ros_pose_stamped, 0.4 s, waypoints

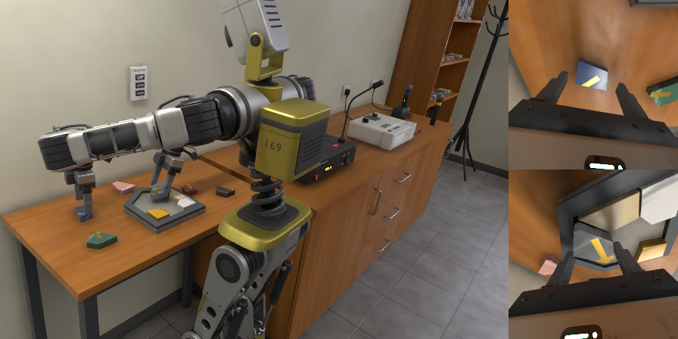R 396 15 861, 9 33 -94, -97 25 0, 68. L 485 238 847, 0 1 -100, -95 30 0, 85. Base. Camera -509 835 1502, 50 -76 -41, -80 -58 11
right_pose: {position: {x: 0.3964, y: 0.0148, z: 0.8607}, orientation: {x: -0.603, y: 0.779, z: 0.105, w: 0.136}}
right_gripper: {position: 0.0678}
left_pose: {position: {x: 0.4853, y: 0.2378, z: 0.8466}, orientation: {x: -0.590, y: 0.807, z: 0.004, w: 0.002}}
left_gripper: {position: 0.0850}
base: {forward: 0.0000, left: 0.0000, turn_left: 0.000}

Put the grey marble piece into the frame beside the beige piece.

right_pose: {position: {x: 0.3963, y: 0.0103, z: 0.8455}, orientation: {x: -0.602, y: 0.780, z: 0.105, w: 0.136}}
right_gripper: {position: 0.0578}
left_pose: {position: {x: 0.4857, y: 0.2380, z: 0.8271}, orientation: {x: -0.588, y: 0.809, z: 0.004, w: 0.002}}
base: {forward: -0.0001, left: 0.0000, turn_left: 0.000}
